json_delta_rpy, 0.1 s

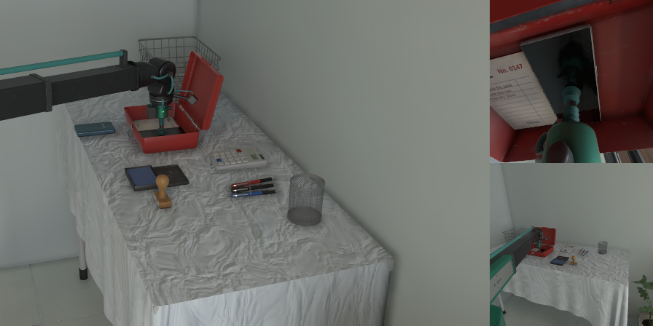R 405 918 12, 0 0 -100, 70 -72 0, 40. Camera 1355 -732 815, -35 84 -43, 92 40 4

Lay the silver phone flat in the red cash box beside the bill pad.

{}
